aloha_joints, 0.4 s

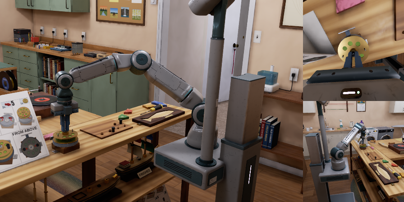R joints -33 51 39 65 -31 73 -102, 449 511 99, 0 0 -100, -14 -99 0, 8. Torso joints 485. Base. Camera -832 1265 658, 67 -68 -28, -70 -71 4
[-0.582, 0.896, 0.680, 1.129, -0.539, 1.282, -1.781, 0.07, 0.485, 0.000, 0.000, 0.000]

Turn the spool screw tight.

[-0.664, 0.856, 0.502, 1.125, -0.397, 1.249, -1.010, 0.05, 0.485, 0.000, 0.000, 0.000]
